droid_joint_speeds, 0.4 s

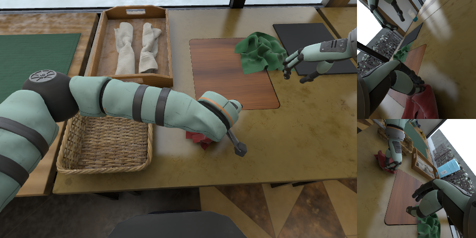R joints 34 72 3 112 122 -96 1, 494 -320 153, 8 -4 -100, 50 87 0, 23, tips 13 21 104, 18 57 105, 3 57 105. L joints 89 17 -78 104 59 -85 94, 433 -161 41, 6 -5 -100, -74 66 -8, 0, tips 10 -29 105, 19 -37 104, 4 -40 105. Torso joints 143. Base. Head -3 46. Camera 206 -7 482, 48 -3 -88, -5 -100 1

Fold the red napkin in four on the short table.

[0.00, 0.00, 0.00, 0.00, 0.00, 0.00, 0.00, 0.71, 0.000, 0.000, 0.000, 0.000, 0.000, 0.000, 0.000, 0.000, 0.000, -0.01, -0.04, -0.01, -0.05, -0.02, 0.02, -0.01, 1.00, 0.000, 0.000, 0.000, 0.000, 0.000, 0.000, 0.000, 0.000, 0.000, 0.000, 0.000, 0.000, 0.000, 0.00, 0.00]
